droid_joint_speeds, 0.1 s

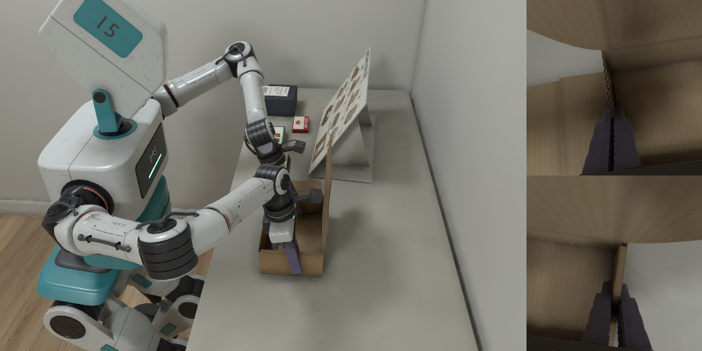R joints 111 31 -108 101 -85 75 -113, 505 -124 32, 21 0 -98, 1 -100 0, 9. L joints 113 30 -111 112 -98 71 -96, 494 101 22, 38 0 -93, 1 -100 0, 2. Torso joints 211. Base. Camera 548 -935 893, -11 80 -59, 99 12 -3

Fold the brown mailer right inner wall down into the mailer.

[-0.05, 0.02, -0.03, 0.01, -0.06, -0.05, 0.00, 0.94, 0.00, 0.00, 0.00, -0.01, 0.00, 0.00, -0.01, 1.00, -0.001, 0.000, 0.000, 0.00]
